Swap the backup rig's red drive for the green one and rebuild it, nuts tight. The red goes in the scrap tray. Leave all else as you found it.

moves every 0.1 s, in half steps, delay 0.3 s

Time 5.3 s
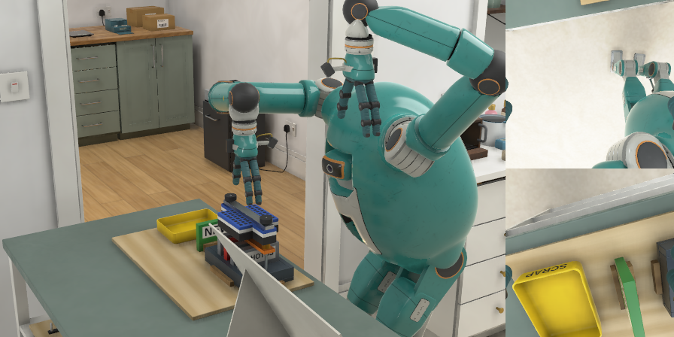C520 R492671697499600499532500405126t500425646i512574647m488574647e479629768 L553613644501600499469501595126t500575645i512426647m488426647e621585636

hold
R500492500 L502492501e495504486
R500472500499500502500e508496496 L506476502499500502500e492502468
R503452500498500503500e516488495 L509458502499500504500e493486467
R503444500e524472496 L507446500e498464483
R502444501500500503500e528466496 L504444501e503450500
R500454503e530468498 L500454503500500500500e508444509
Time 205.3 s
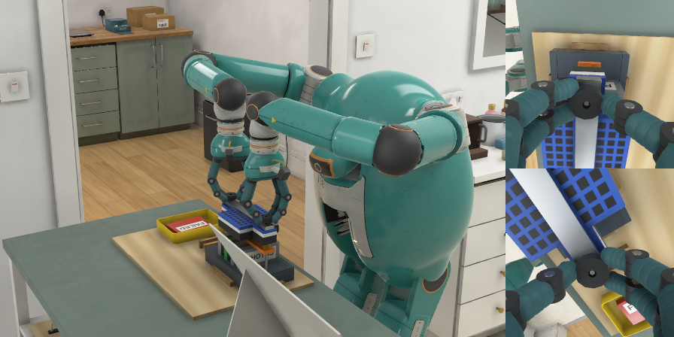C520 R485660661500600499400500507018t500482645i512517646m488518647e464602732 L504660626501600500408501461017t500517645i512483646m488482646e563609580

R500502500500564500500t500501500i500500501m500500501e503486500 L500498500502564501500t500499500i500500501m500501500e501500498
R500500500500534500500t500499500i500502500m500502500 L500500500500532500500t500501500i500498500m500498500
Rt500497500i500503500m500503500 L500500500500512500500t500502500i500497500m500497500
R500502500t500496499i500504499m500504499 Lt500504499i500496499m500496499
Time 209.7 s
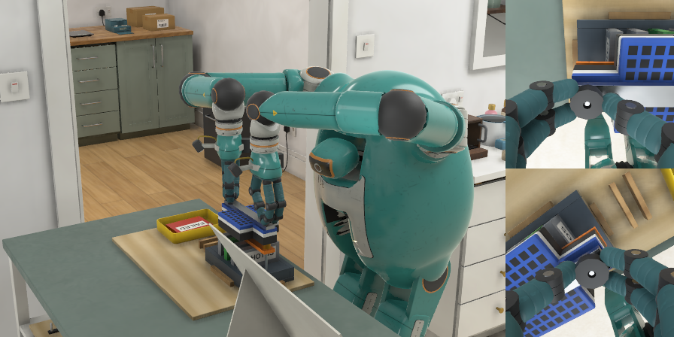C520 R484660660500600500508500600019t500481645i512517647m488519647e463615730 L504660626501600500461500592018t500518644i512483646m488483646e565593584

R500500500500614500500m500492497 L501500498502614501500t500488496m500509497
R499500502500614500500t500510496e500488503 L501500498503614500500t500488495e500510497
R499500502502614501500m500491497 L502500497500614500500
R500500500500614500500t500510496 L500500497500614500500
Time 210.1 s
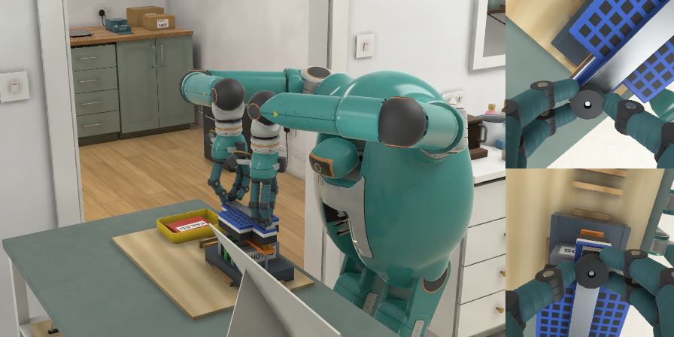C520 R484660660500600500580500560018t500482645i512516646m488518646e463614730 L504660627500600500543500590018t500518645i512483646m488483646e565597582

R500500500500614500500t500511496i500492497 L500500497503614500500
R499500502501614498500m500490497e500486503 L500500497503614500500e501510496
R499500502503614500500 L500500497502614501500
R500500500502614501500 L500500497502614501500
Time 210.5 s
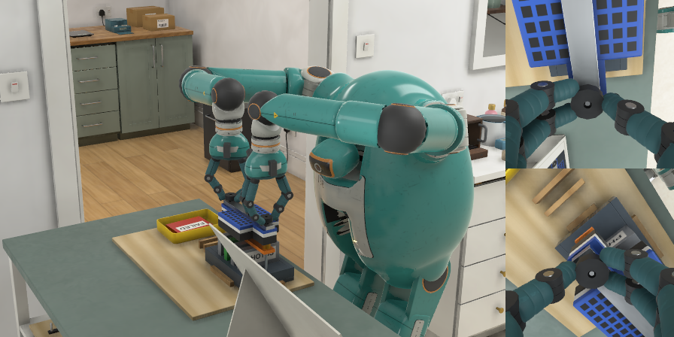C520 R484660661500600499598500479018t500482645i512516646m488518646e463612731 L505660626501600500596500526017t500518645i512483646m488483646e564599582

R502500501502614501500t500513495i500491497m500489496 L498500496500614500500
R502500501500614500500m500488496 L497500498500614500500e497508500
R500500500500614500500 L497498498502614501500
R500500500502614501500i500490497e502482501 L497500498502614501500
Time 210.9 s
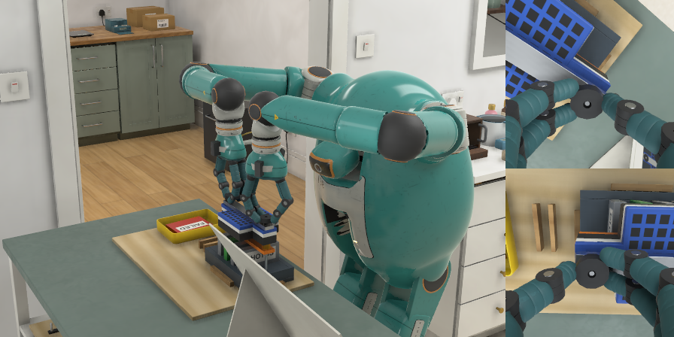C520 R485660661500600500548500412018t500482645i512516646m488518646e463609731 L505660626500600500583500444017t500518645i512483646m488483646e565603581

R500500500502614501500 L496500499500614500500
R500500500500614500500 L497498500500614500500e494506501
R500500500500614500500 L497498500500616500500
R500500500500616500500 L497498500502616501500
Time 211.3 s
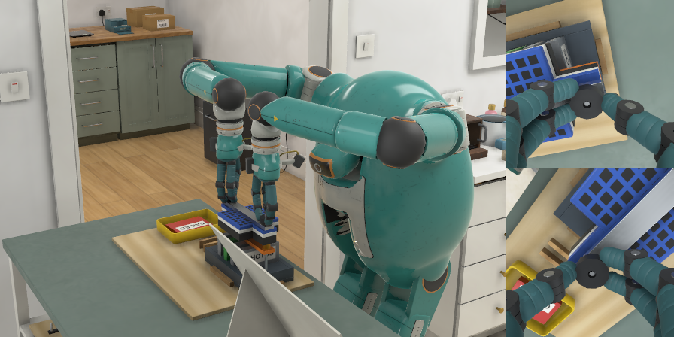C520 R485660661500600500476500403018t500482645i512516646m488518646e463607731 L504660626500600500523500403017t500517644i512483646m488483646e564605580

R500500500502614501500e504482501 L497500500503614500500e496508502
R500500500503614500500 L499500502501614498500
R500500500500614500500 L498498503500614500500
R500500500500614500500 L499498502502614501500
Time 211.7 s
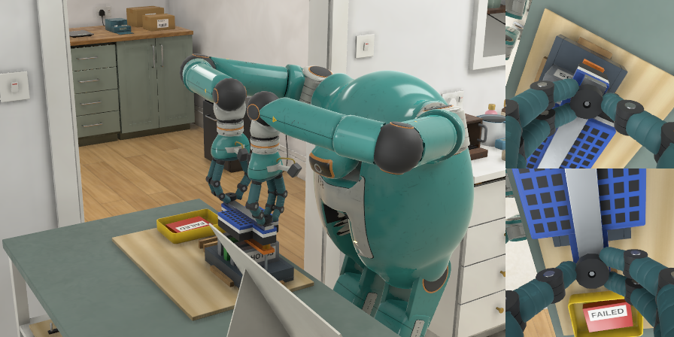C520 R485660661500600499406500465018t500482645i512516646m488518646e463604731 L504660626500600500432500426017t500517644i512483646m488483646e563608580

R500500500500614500500e504482501 L500498503502614501500e500506500
R498500499500596500500t500507497i500495498m500495498 L500498503502596501500t500494498i500504498m500505498
R498500499500482500500t500502499i500495498m500504501 L500500500500480500500t500499500i500500501m500499500
Rt500500499i500497499m500509503 Lt500501500i500498500m500498500
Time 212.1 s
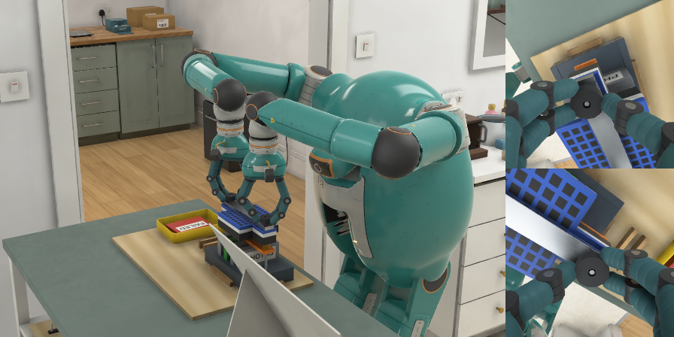C520 R485660660500600500408500538018t500482645i512516647m488517646e464601731 L504660626501600500400501492017t500517644i512483646m488483646e562610580

Rt500497500i500499499m500509502 Lt500502500i500497500m500497500
Rt500496500i500500499m500507501 Lt500503500i500497500m500497500
Ri500501499m500504500 Li500498500m500498500
Rt500496500i500502499m500503500 Lt500503500i500497500m500497500
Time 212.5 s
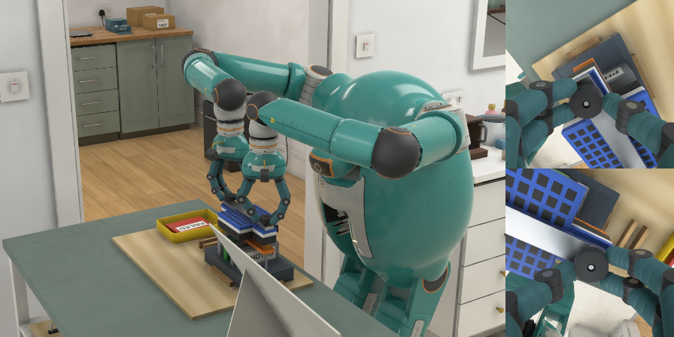C520 R485660661501600501413500550020t500481645i512520647m488516646e465600731 L503660626500600500400500505020t500519645i512481647m488481646e562610581

R500498497t500492500i500508499m500507500 Lt500508500i500492500m500493500
R498496496497490500500i500508499 L502500501500492500500
R498496499497452500500i500506500 L503500500500452500500t500506500m500495500
R500498503500410500500 L503500500500410500500
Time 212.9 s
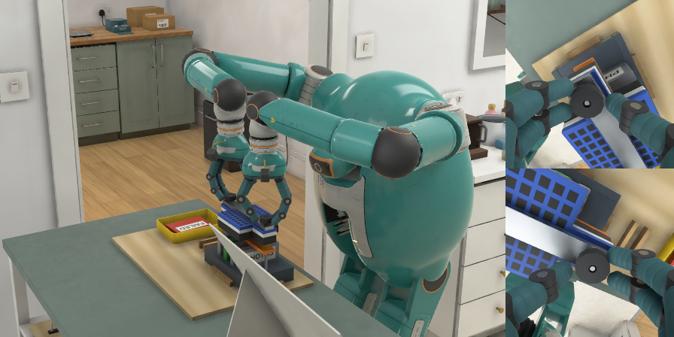C520 R485660661501600501413500549029t500476645i512523646m488523646e465600731 L504660626500600500400500505028t500522645i512478647m488477646e562610581

R502500501500390500500i500500501m500501500 L501500498498390499500
R500500500500386500500 L500500497498386499500
R499500502500384500500e497510500 L500500500498384499500e503486500
R499500502500386500500 L502500501498384499500
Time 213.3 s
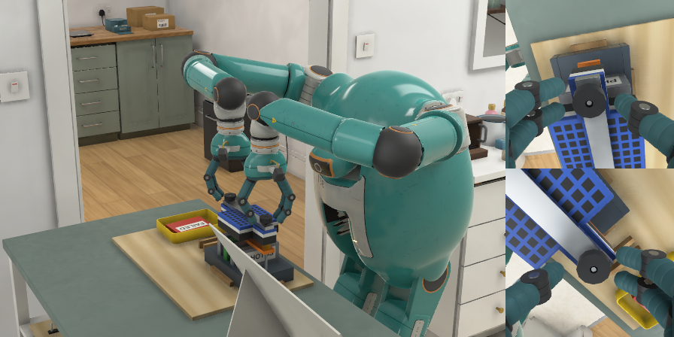C520 R485660661500600500400500506042t500470645i512529646m488528647e464602731 L504660626500600500408500460041t500529645i512471647m488471647e563610580

R499500502500386500500 L503500500498386499500
R499500502498386499500 L501500498499386502500
R499500502498386499500e499508502 L501500498499386502500e506486499
R497500500500386500500 L502500501498386499500
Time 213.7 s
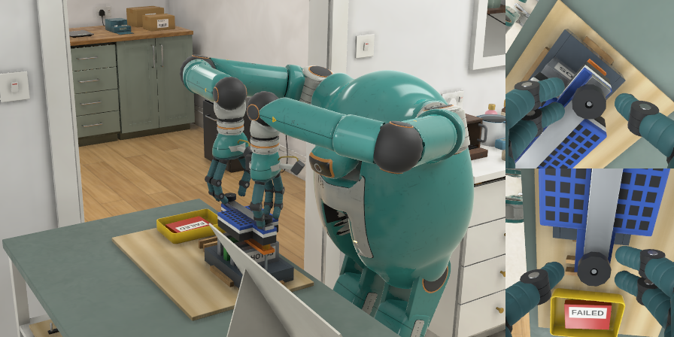C520 R485660661500600500431500428042t500470645i512529647m488529647e463605731 L504660626501600500471500404041t500530645i512471647m488471647e563608580

R497500500500386500500 L502498501498384499500
R498500499500386500500 L502500501500384500500
R498500499500384500500 L502500501500386500500e504484501
R498500499500384500500 L500500503500386500500
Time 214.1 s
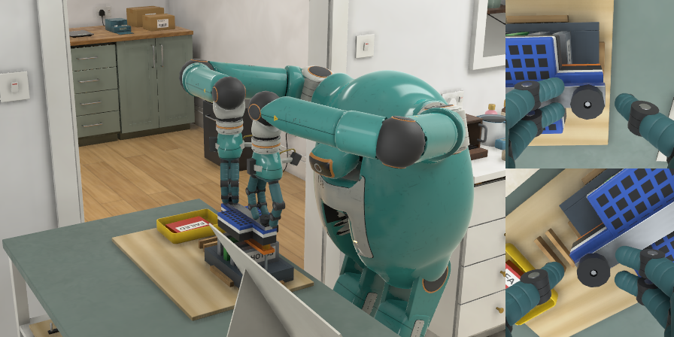C520 R485660661500600500499500400042t500470645i512529647m488529647e463607732 L505660626500600500544500410041t500530645i512471647m488471647e564605580

R498500499500386500500e500504500 L500500503498384499500
R498500499500386500500 L500500503498386499500
R500500497498386499500 L499500502500386500500
R501502498498386499500t500503501i500495500m500496500 L500502500500386500500t500497501i500504500m500504500
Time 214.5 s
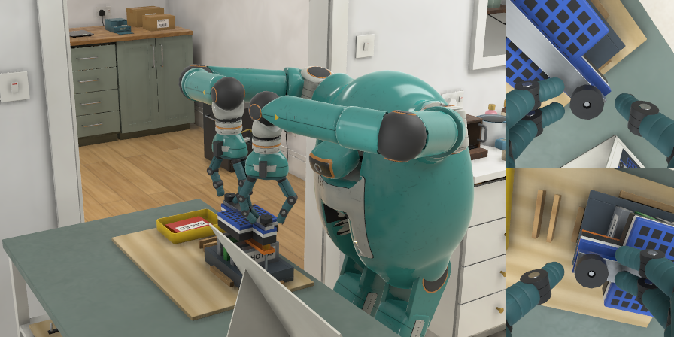C520 R484660661500600500582500443042t500470645i512529647m488529647e463611731 L505660626500600500599500486041t500530645i512471647m488471647e565602581

R501500498499386502500t500504501m500495500 L500500500498386499500t500496501i500505500m500505500e502482504
R501500498499386502500t500504500i500495500m500495500 L499498502498384499500t500496500i500505500m500505500
R501500498500386500500m500498500e500502497 L499498502498384499500i500502500m500502500
R501500498500386500500t500507498i500494499m500495499 L497500500500386500500t500493498i500505499m500505499
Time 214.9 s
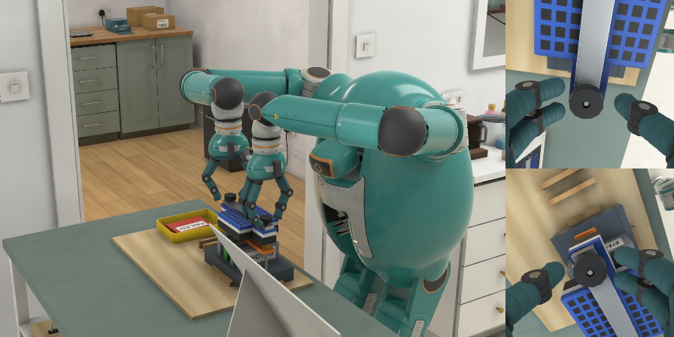C520 R484660660501600500599500514040t500471645i512528647m488528647e463613730 L505660626500600500582500558040t500529645i512472647m488472647e565600581

R501498498500386500500t500503499i500498499m500498499 L497500500500386500500t500497499i500502499m500502499
R501500498500390500500t500506499i500495499m500495499 L500500500498390499500t500493499i500505499m500505499e501482506
R500500500500420500500t500505501i500496501m500494501 L500500500498420499500t500496501i500506501m500506501
R500500503500454500500t500508501m500492501 L498500499500454500500t500500501i500500501m500500501
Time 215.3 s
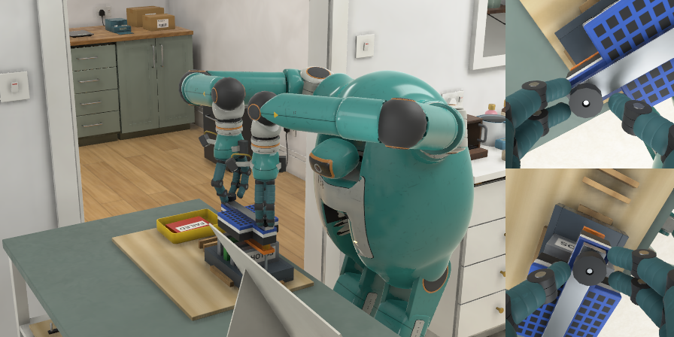C520 R485660660500600500544500590028t500477645i512521646m488522646e462614730 L504660627500600500498500600028t500523645i512478646m488478646e565597582

R502500501500478500500t500497501i500496501m500497501 L500500500500478500500t500497499i500503499m500502499
Rt500502499i500498499m500499499 Lt500493497i500505498m500504498
Rt500508497i500494498m500496498 L499500502
Rt500514495i500491496m500492497 Lt500492498i500507498m500506499
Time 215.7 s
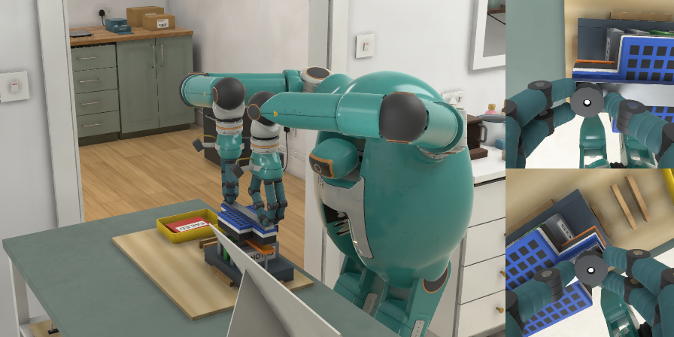C520 R485660660500600500496500600021t500480646i512519647m488517647e463615729 L504660626500600500451500587021t500520645i512481647m488481647e565594583

R500500500500508500500t500515494i500489496m500491497 L500498500500508500500t500493498
R500500500500548500500t500515494m500491497 L502498501500548500500i500508498
R498500499500592500500i500489496e502490504 L502500501502590501500
R497500500500610500500 L502500501502610501500i500508498
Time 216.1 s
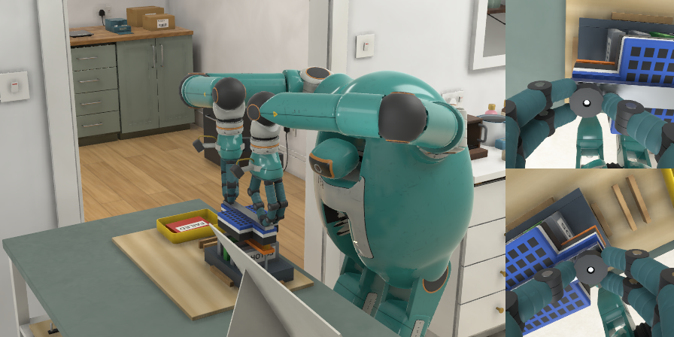C520 R485660660500600500493500600019t500481645i512517647m488516646e463615729 L504660627500600500448500586018t500518644i512481646m488483646e565594583

R499500502500614500500t500514495 L502500501502614501500t500493498m500506498
R498500503500614500500 L502500501502614501500e501510496
R498500503500614500500 L502500501502614501500t500491497i500509497m500507498
R499500504500614500500e499486504 L502500501502614501500t500490496i500510497m500508497
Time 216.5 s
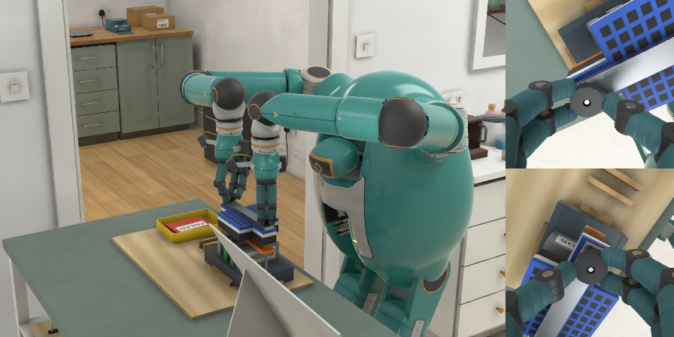C520 R485660660500600500547500588018t500481645i512517647m488516646e463614729 L504660627500600500501500600018t500518645i512481646m488483646e565597582

R499498504502614501500 L500500500500614500500t500489496i500511497m500509497
R501500506503614500500 L500500500500616500500
R501500506500614500500 L502498501502616501500t500491497i500509497m500507498e500510497
R504498505500614500500 L502498501502614501500t500489496i500510497m500508498
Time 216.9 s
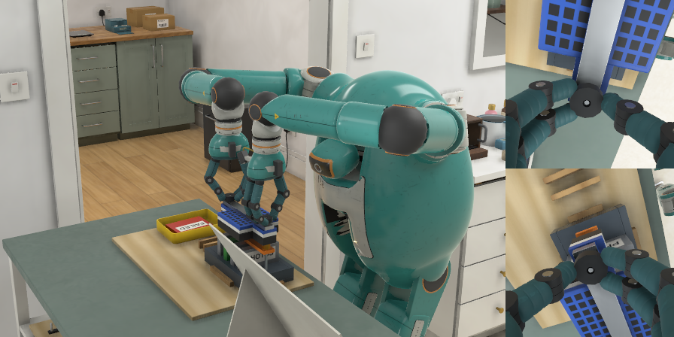C520 R484660660500600499599500511018t500481645i512517646m488515646e463612730 L505660626500600500583500556017t500517645i512482646m488483646e565600581

R504498505500614500500e502486504 L502500501502614501500i500510496m500509497
R504500505501614498500 L502500501500614500500
R505500503501614498500 L500500503500614500500
R507500505500612500500 L500500503501614498500e496508499
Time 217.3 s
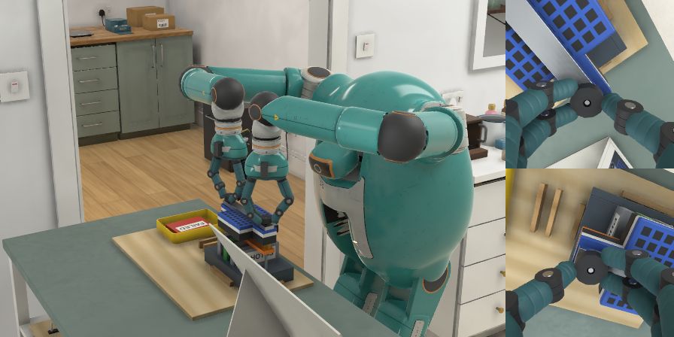C520 R484660660500600499573500432018t500481645i512517646m488515646e463611731 L505660626500600500596500474017t500517645i512482646m488484646e565603581

R508498503502612501500e502484501 L502498501501614498500
R507498500501614498500e503482500 L502498501502614501500
R507500500500614500500 L502500501502616501500
R507500500500614500500 L502500501500616500500
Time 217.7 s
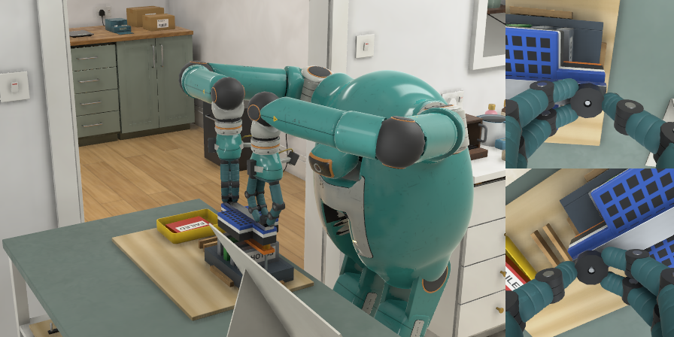C520 R484660661500600499497499400018t500482645i512518647m488516646e463608732 L504660626500600500543500410017t500518645i512483646m488484646e564605580

R507498497500612500500 L502498501500614500500e494508501
R507498497500614500500 L502498501502614501500
R505498496500614500500e504482498 L502498501502614501500
R505498496500614500500 L502498501500614500500
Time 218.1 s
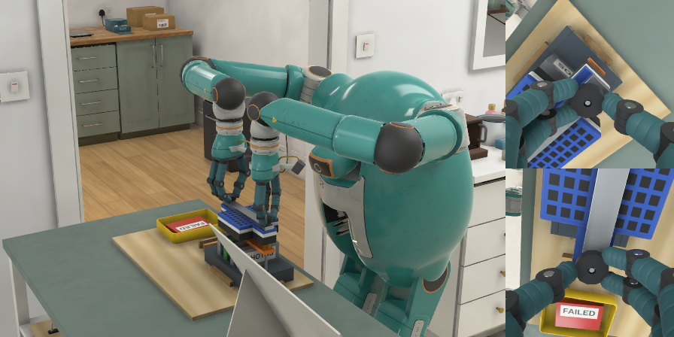C520 R484660661500600500422500437018t500482645i512518647m488516646e463605732 L504660626500600500459500409017t500518645i512483646m488484646e564608580

R503498495500614500500 L502498501500614500500e496504502
R502498497500614500500 L502498501500614500500
R502498497500608500500t500510496i500490497m500493497 L502498501500608500500t500491497i500507498m500506498
R502500497500578500500t500503499i500497499m500497499e504484501 L502498501501580498500t500497499i500502499m500502499
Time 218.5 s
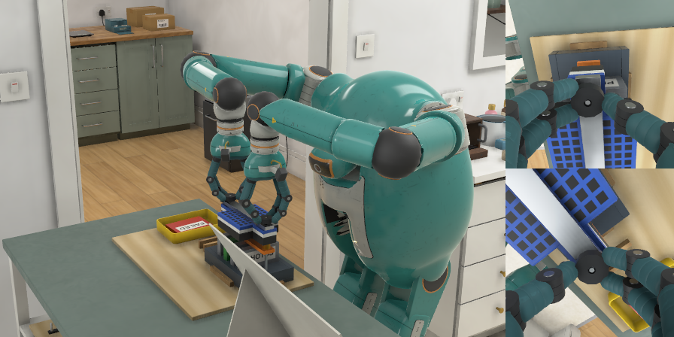C520 R485660661500600500400500507018t500482645i512518647m488516646e464602731 L504660626500600500408500461017t500518645i512483646m488484646e563610580

R501498498500546500500t500499500i500501500m500501500 L500500500501548498500t500501500i500499500m500499500
R501498498500522500500t500498500i500502500m500502500 L500500500500522500500t500502500i500498500m500498500
R501500498t500497500i500503500m500503500 Lt500503500i500497500m500497500
Rt500496500i500503500m500503500 Lt500503500m500497500
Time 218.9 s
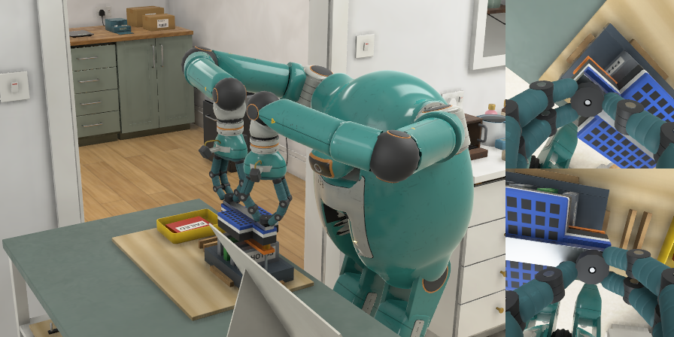C520 R485660660500600500435500576019t500481645i512519647m488517646e465599731 L504660627500600500407500538019t500518645i512482646m488483646e562612580

Rt500497500 Lm500497500
R500500500500492500500t500497500i500503500m500504500 L501500498500492500500t500503500i500497500m500496500
R500500500498452499500t500493500i500507500m500508500 L501500498500452500500t500507500i500493500m500492500
R500500503498410499500 L500500500500410500500t500507500e503488500
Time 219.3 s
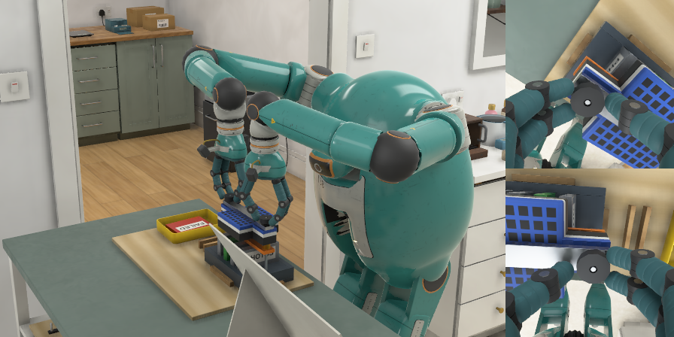C520 R485660660500600500439500579027t500477645i512522647m488520647e465599731 L504660626500600500410500543025t500522645i512479646m488480646e562612580

R500500503500390500500 L498500499500390500500i500495500m500494500
R499500502499386502500 L501498498498386499500
R499500502500386500500 L501498498498386499500t500501500
R500500503500386500500e499508502 L501500498498386499500e504486501
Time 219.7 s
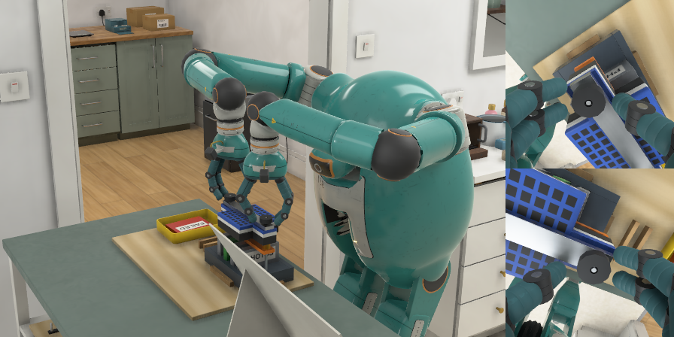C520 R485660660501600500410501545040t500471646i512528647m488527647e464601731 L504660626500600500400500499038t500528645i512473647m488473646e562611580

R502500501500386500500 L501500498498386499500
R499500502500386500500 L501500498500386500500
R499502502500386500500 L503502500500386500500
R499500502498388499500 L502500501498386499500
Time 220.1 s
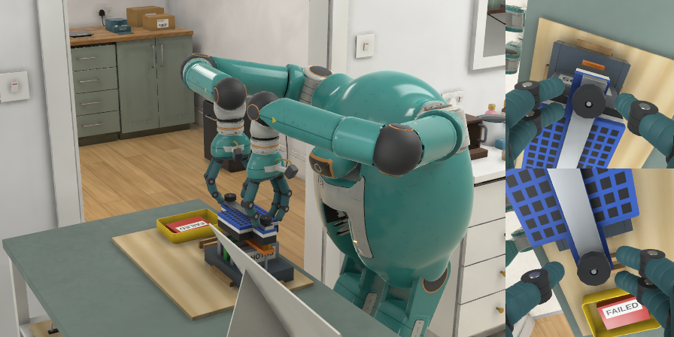C520 R485660661500600500408500461042t500470645i512529647m488529647e464604731 L504660626500600500436500424041t500530645i512471647m488471646e563609580

R497498500500386500500e497508500 L500498500498386499500e502482501
R497500500500386500500 L502500501498386499500
R498500499500386500500 L503500500498386499500
R498500499500386500500 L502500501500386500500
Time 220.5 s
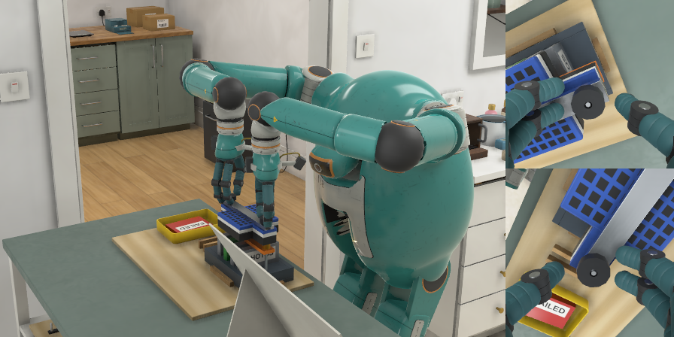C520 R485660661500600499469499405042t500470645i512529647m488529647e463607731 L504660626500600500516500401041t500530645i512471647m488471646e564607580

R498500499500386500500e501506498 L500500503500386500500
R498500499500386500500 L500500503498388499500
R498498499500386500500 L500498503498386499500
R500502500500386500500 L500500503498386499500e500484503
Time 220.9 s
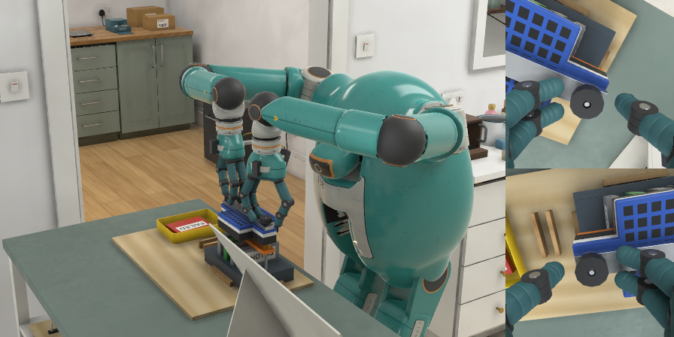C520 R484660661500600500552500415042t500470645i512529647m488529647e463610731 L505660626500600501585500448041t500530645i512471647m488471646e564604580

R500500497500386500500 L499500502498386499500
R501500498500386500500t500504500i500495500m500496500e500504497 L499500502498386499500t500496500i500504500m500503500
R501498498498386499500t500505500i500494500m500495500 L500500500500386500500t500495500i500505500m500504500
R501500498498386499500t500505500m500495500 L499498502499386502500t500495500i500505500
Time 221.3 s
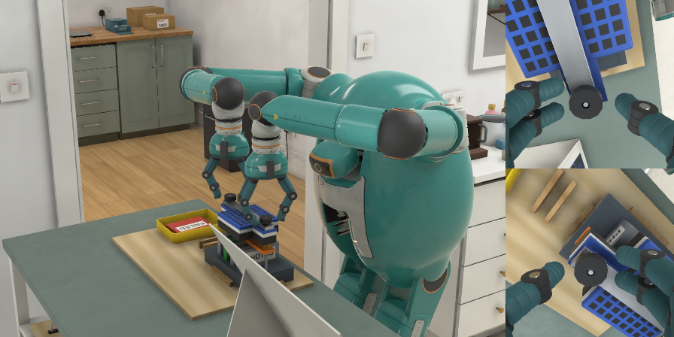C520 R484660660500600500599500483042t500470645i512529647m488529647e463612731 L505660626500600500595500530041t500530645i512471647m488471646e565601581

R501500498500388500500t500504499i500497499m500497499 L499500502498386499500m500504500e501482506
R501500498500388500500t500501500m500499500 L497500500498386499500t500497499i500503499m500502500
R501500498499386502500i500499500m500499500 L498500499498386499500t500499500i500501500m500502500
R500502500499392502500t500503500i500496500m500497500e500504500 L500502500498392499500t500497499i500503499
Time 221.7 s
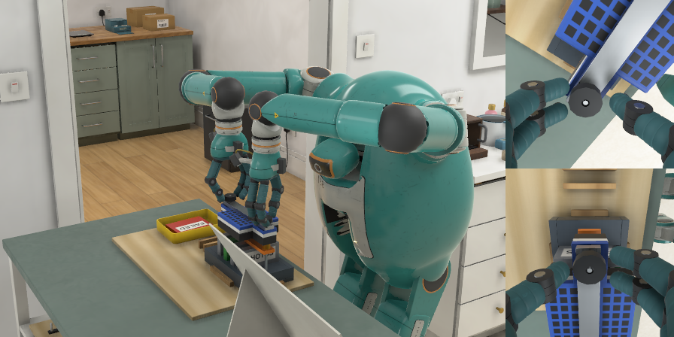C520 R484660660501600499583500555033t500475645i512524647m488525647e462614730 L505660627500600500549500587033t500525645i512475647m488474646e565599582

R502500501500420500500t500510500i500490500m500490500 L498500499500420500500t500498501i500502501m500502501
R502498501500452500500t500503499i500498499m500498499 L497498500500454500500t500491501i500509501m500510501
R500500500500478500500t500502500i500499500m500498500 L500500500500480500500t500498500i500502500m500502500
Rt500499500m500496500 L500500500500494500500t500495497i500504498m500504498
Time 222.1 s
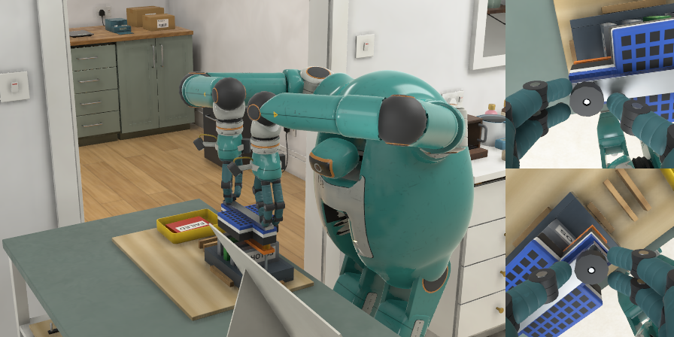C520 R485660660500600500515501599029t500476645i512522647m488523646e463615729 L504660627500600500468500595029t500523645i512478646m488477646e565596583

Ri500500501m500497501 Lt500491495i500508496m500505497
Rm500496500 Lt500495497i500505497m500502498
R500500500500508500500t500504499i500497499m500498499 L502500501500506500500i500504498m500501499
R500500500500540500500t500508498i500494498m500496498 L502498501500540500500t500493498i500507498m500504499
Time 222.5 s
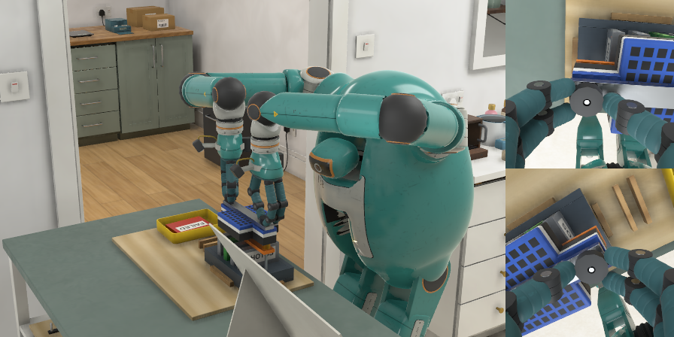C520 R485660660500600500492500600022t500480645i512520647m488517646e463615729 L504660627500600501448500585020t500518644i512480646m488482646e565595583

R500500500500574500500t500509497i500493497m500494497 L502498501500576500500m500504499e498504499
R500500500500592500500t500509497i500493498m500493498 L502498501502592501500t500491497i500510497m500506498
R499500502500594500500t500510496i500492497m500492497e500490503 L503498500502594501500t500490497i500511497m500507498
R499500502500594500500t500512495i500491497m500491497 L503498500502594501500
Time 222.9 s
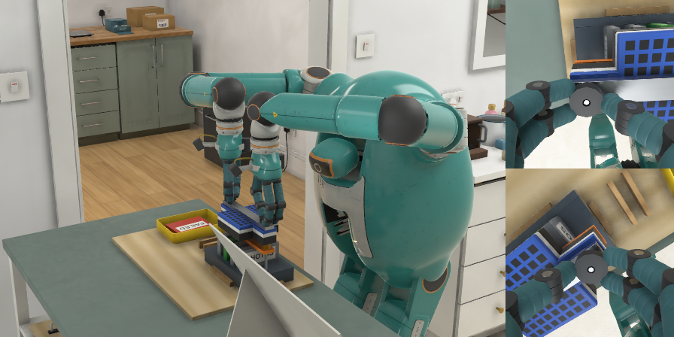C520 R485660660500600500513500599019t500481645i512519647m488516646e463615729 L504660627501600500467500594019t500517644i512480646m488482645e565596583

R499500502500594500500 L502498501502594501500
R499500502501594498500t500514494i500490496m500490496 L500500500500594500500t500490496i500511497m500507498e500508497
R499500504501596498500t500516494i500488496m500489496 L500500500500594500500
R499500504500596500500t500517492i500487495m500487495e499488504 L500498500502594501500
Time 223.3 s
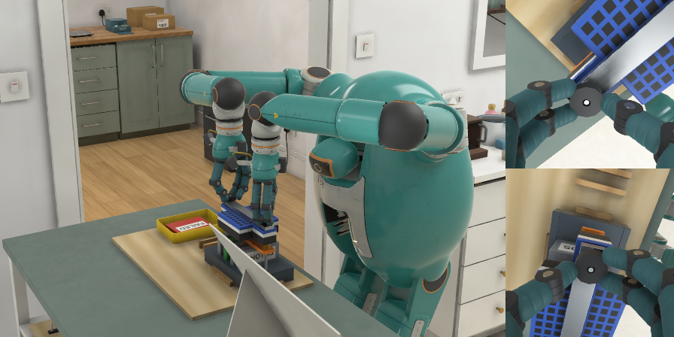C520 R484660660500600499574501567018t500482645i512518646m488515646e463614730 L505660627500600501536499593018t500517644i512481646m488483645e565598582

R500500503502594501500 L500498500502596501500t500489496m500508498
R502498504502594501500 L500498500502596501500t500487495i500512496m500509497
R502498504500594500500t500517493 L500500500500594500500t500489496i500510497m500507498e500506500
R504498505500594500500 L500500500500594500500t500487495i500511496m500508497
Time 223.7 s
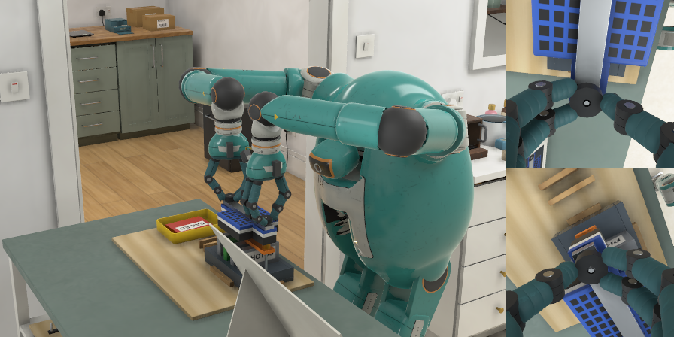C520 R484660660500600499600500502017t500482645i512518646m488515646e463612730 L505660626500600500588500547017t500517644i512482646m488483645e565600581

R504498505500594500500 L502498501502594501500t500485494i500513496m500510497
R505500503501594498500 L502500501502594501500t500489496i500510497m500507498
R505498503501594498500e499488502 L499498502500596500500t500488495i500511496m500508497e497506498
R505498503500594500500 L499498502500596500500t500486494i500513495m500510496
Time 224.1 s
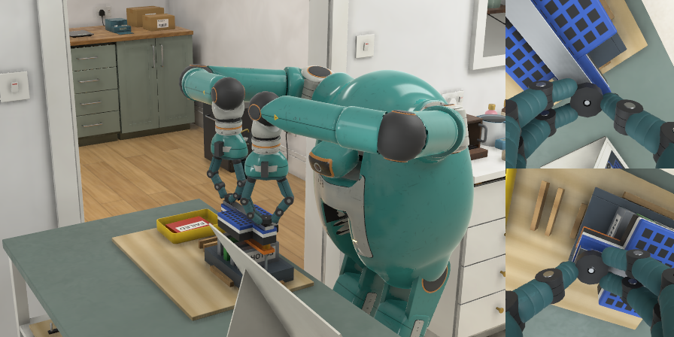C520 R484660660499600499577500436017t500482645i512518646m488515646e463610731 L505660626500600500598500478017t500517645i512482646m488484645e565602581

R506498502500594500500 L500500503502594501500t500484493i500514495m500511496
R506498502500594500500 L500498503502594501500
R506498502500594500500 L500498503500596500500e497504500
R507498500500594500500e503484500 L500498503500596500500
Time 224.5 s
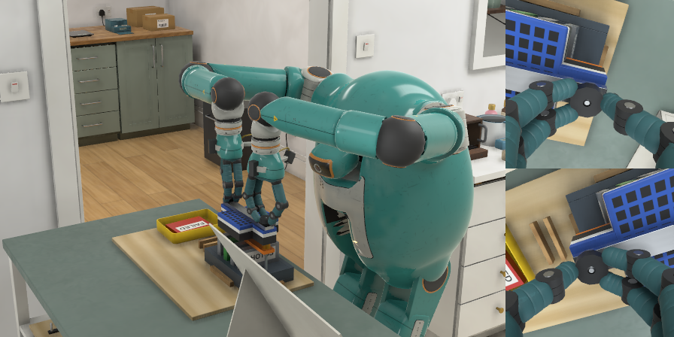C520 R484660661500600500516500401017t500482645i512518646m488515646e463609731 L504660626500600500560500420017t500517645i512482646m488484645e564605580

R507498500500594500500 L500498503500594500500
R507498500500594500500 L502498501502594501500
R506498499500594500500 L502498501503594500500
R507498497500594500500 L502498501500594500500e496504502
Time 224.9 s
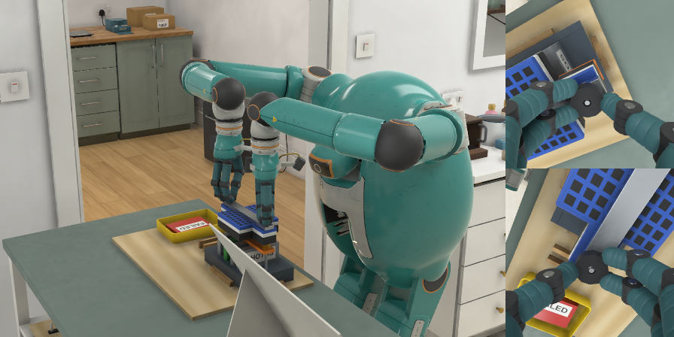C520 R484660661500600500448500415017t500482645i512518646m488515646e463607731 L504660626500600500492500400017t500517645i512482646m488484645e564607580

R505498496498594499500 L502498501500594500500
R505498496498594499500e504484501 L502498501500596500500
R505498496500594500500 L502498501502596501500
R503498495500594500500 L502498501502594501500
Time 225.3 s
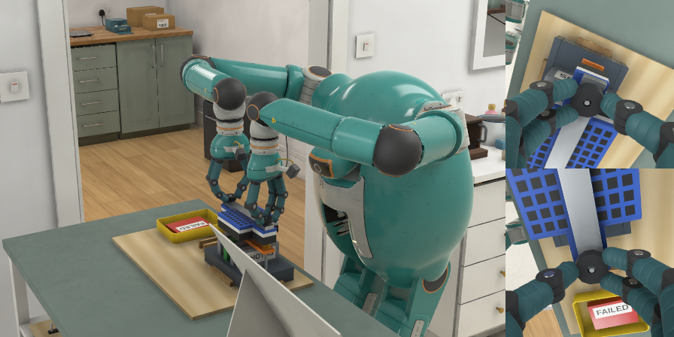C520 R485660661500600500405500470017t500482645i512518646m488515646e463604731 L504660626500600500429500429017t500517645i512482646m488484645e563609580

R502498497500594500500 L502498501500594500500t500489496i500510497m500507498e497504500
R502498497500596500500 L502498501500594500500m500507497
R501498496500590500500 L502498501500588500500i500509497
R501498498500556500500 L503498500500556500500
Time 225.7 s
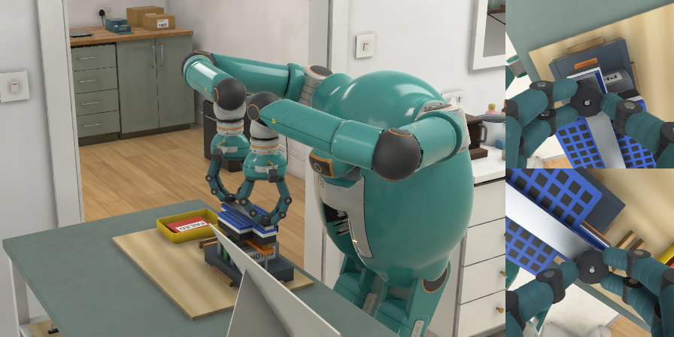C520 R485660660500600500408500539017t500483645i512518646m488516646e464602731 L504660626500600500400500493017t500517645i512482646m488484645e563611580

R501498498
Lt500488495i500510496
Lt500486494i500512496m500509497
Rt500513495i500490497m500489496 Lt500489496i500510497m500507498
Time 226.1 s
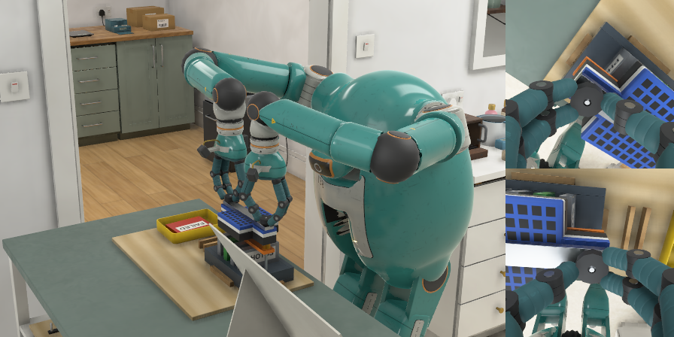C520 R485660660500600500439500579017t500482645i512518646m488516646e465600731 L504660627500600500410500543017t500517645i512482647m488484645e562612580

Rt500504499i500497499m500496499 Lt500496499i500503499m500502499
Rt500499500i500501500m500501500 Lt500501500i500499500m500499500
Rt500498500i500502500m500502500 Lt500502500i500498500m500498500
Rt500497500i500503500m500503500 L500500500t500503500i500497500m500497500
Rt500497500 Lt500503500i500496500m500497500
